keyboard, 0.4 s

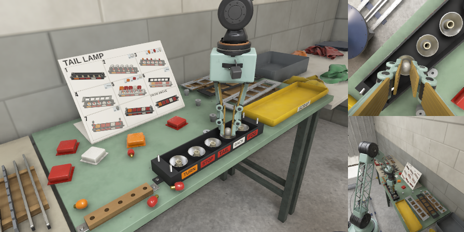R 152 390 654, 0 100 0, -97 0 23, 20. Base. Camera 444, -2 46 89, 100 5 0

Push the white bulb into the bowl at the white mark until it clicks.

> f11 x10
